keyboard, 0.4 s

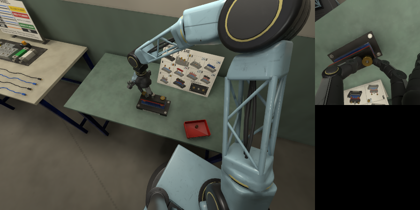R -89 677 500, 0 100 0, -68 0 73, 26, tips 0 -27 176, 30 124 157, 0 23 178, -30 124 157. Camera 822, 0 86 51, 100 0 0

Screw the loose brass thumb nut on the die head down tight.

> e35 x18 thumb 0 8 -4 index 0 -7 6 middle 0 -16 -7 ring 0 -7 6
